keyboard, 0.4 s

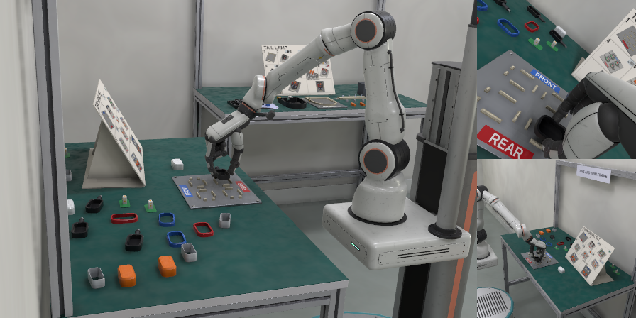R -24 613 1761, 0 100 2, -95 0 -31, 19, tips 21 39 176, 22 95 178, 9 64 89, -15 61 79, -31 60 72. Base. Camera 1459, 1 31 95, 100 -4 0

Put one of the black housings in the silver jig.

> d2 f12 s3 j1 x15
